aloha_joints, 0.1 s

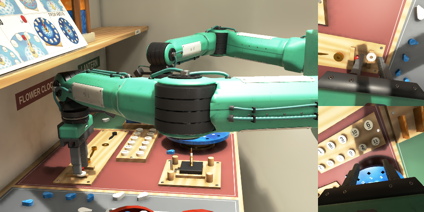R joints 96 36 -93 103 -85 89 -98, 572 -137 70, 0 1 -100, -26 -97 -1, 60. L joints 94 25 -96 66 95 -87 42, 736 171 37, -1 0 -100, -1 100 0, 36. Torso joints 485. Base. Camera 381 1021 435, 17 -95 -26, -99 -16 -3
[1.632, 0.435, -1.676, 1.159, 1.659, -1.520, 0.729, 0.33, 1.681, 0.633, -1.620, 1.799, -1.480, 1.560, -1.713, 0.55, 0.485, 0.000, 0.000, 0.000]

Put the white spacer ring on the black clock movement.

[1.628, 0.432, -1.677, 1.155, 1.650, -1.513, 0.719, 0.33, 1.681, 0.633, -1.620, 1.799, -1.480, 1.559, -1.713, 0.55, 0.485, 0.000, 0.000, 0.000]
